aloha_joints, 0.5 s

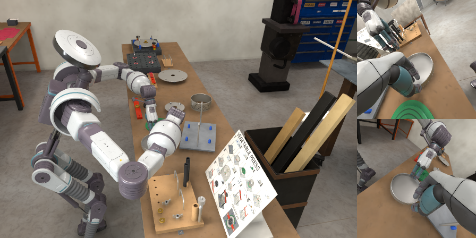R joints 92 68 -65 126 104 -66 -37, 530 -189 100, 1 -1 -100, 2 100 -1, 16, tips 22 40 153, 29 76 155, 6 76 155. L joints 95 50 -79 131 79 -58 -7, 487 11 33, 0 0 -100, -8 100 0, 16, tips 21 -40 153, 30 -76 154, 6 -77 154. Torso joints 432. Base. Camera 163 -1484 1107, 27 80 -54, 95 -31 3
[1.655, 0.873, -1.378, 2.291, 1.384, -1.005, -0.127, 0.13, 0.021, -0.040, 0.153, 0.030, -0.076, 0.154, 0.006, -0.077, 0.154, 1.611, 1.194, -1.133, 2.199, 1.817, -1.146, -0.653, 0.14, 0.022, 0.040, 0.153, 0.029, 0.076, 0.155, 0.006, 0.076, 0.155, 0.432, 0.000, 0.000, 0.000]

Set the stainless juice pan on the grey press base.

[1.655, 0.874, -1.377, 2.292, 1.384, -1.004, -0.126, 0.13, 0.022, -0.040, 0.153, 0.030, -0.076, 0.154, 0.006, -0.077, 0.154, 1.531, 1.172, -1.208, 2.221, 1.755, -1.088, -0.740, 0.14, 0.022, 0.039, 0.153, 0.029, 0.076, 0.155, 0.006, 0.076, 0.155, 0.433, 0.000, 0.000, 0.000]
